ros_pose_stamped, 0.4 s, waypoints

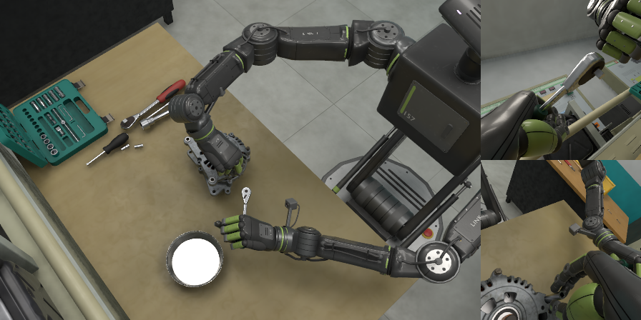R 527 -272 898, 1 -2 -100, -24 97 -2, 8, tips 14 36 124, 24 58 125, 7 59 124, -10 43 56, -22 42 51. L 666 -146 913, 74 -58 -34, -21 28 -94, 0, tips 26 -67 106, 21 -44 62, 5 -40 64, -10 -36 59, -18 -33 50. Camera 855 181 1968, -30 -37 -88, -76 65 -1
right_pose: {position: {x: 0.5270, y: -0.2716, z: 0.8980}, orientation: {x: -0.123, y: 0.992, z: -0.009, w: 0.006}}
right_gripper: {position: 0.0078}
right_thumb: {thumb_x: 0.0144, thumb_y: 0.0356, thumb_z: 0.1240}
right_index: {index_x: 0.0238, index_y: 0.0579, index_z: 0.1250}
right_middle: {middle_x: 0.0066, middle_y: 0.0588, middle_z: 0.1245}
right_ring: {ring_x: -0.0101, ring_y: 0.0432, ring_z: 0.0559}
right_little: {little_x: -0.0216, little_y: 0.0416, little_z: 0.0513}
left_pose: {position: {x: 0.6659, y: -0.1456, z: 0.9128}, orientation: {x: -0.327, y: 0.750, z: -0.505, w: 0.273}}
left_gripper: {position: 0.0000}
left_thumb: {thumb_x: 0.0261, thumb_y: -0.0667, thumb_z: 0.1063}
left_index: {index_x: 0.0210, index_y: -0.0445, index_z: 0.0624}
left_middle: {middle_x: 0.0052, middle_y: -0.0399, middle_z: 0.0636}
left_ring: {ring_x: -0.0103, ring_y: -0.0359, ring_z: 0.0589}
left_little: {little_x: -0.0178, little_y: -0.0334, little_z: 0.0504}

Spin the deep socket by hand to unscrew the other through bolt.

right_pose: {position: {x: 0.5249, y: -0.2713, z: 0.8997}, orientation: {x: 0.289, y: 0.957, z: -0.001, w: 0.007}}
right_gripper: {position: 0.0194}
right_thumb: {thumb_x: 0.0144, thumb_y: 0.0296, thumb_z: 0.1240}
right_index: {index_x: 0.0238, index_y: 0.0649, index_z: 0.1250}
right_middle: {middle_x: 0.0066, middle_y: 0.0640, middle_z: 0.1253}
right_ring: {ring_x: -0.0100, ring_y: 0.0408, ring_z: 0.0637}
right_little: {little_x: -0.0218, little_y: 0.0398, little_z: 0.0558}
left_pose: {position: {x: 0.6651, y: -0.1457, z: 0.9133}, orientation: {x: -0.328, y: 0.751, z: -0.505, w: 0.272}}
left_thumb: {thumb_x: 0.0270, thumb_y: -0.0838, thumb_z: 0.0911}
left_index: {index_x: 0.0201, index_y: -0.0398, index_z: 0.0613}
left_middle: {middle_x: 0.0053, middle_y: -0.0402, middle_z: 0.0630}
left_ring: {ring_x: -0.0115, ring_y: -0.0381, ring_z: 0.0572}
left_little: {little_x: -0.0160, little_y: -0.0364, little_z: 0.0492}
